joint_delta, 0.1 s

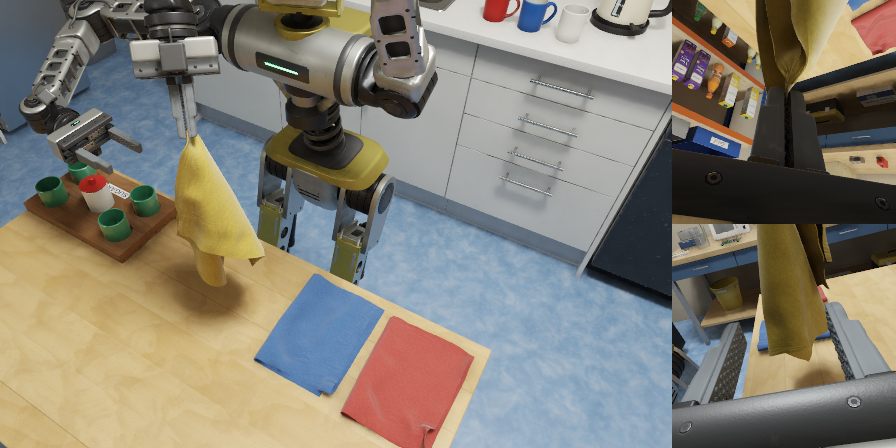R joints 54 80 -68 109 -10 61 -99, 369 -187 1090, 0 100 -9, 100 0 0, 60. L joints 153 4 -114 94 -57 90 112, 393 36 1250, 41 34 -84, -65 76 -1, 2. Torso joints 446. Base. Camera 807 524 1691, -60 -35 -72, -51 86 1

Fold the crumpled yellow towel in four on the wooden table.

L487475482471529519553498 B500500500
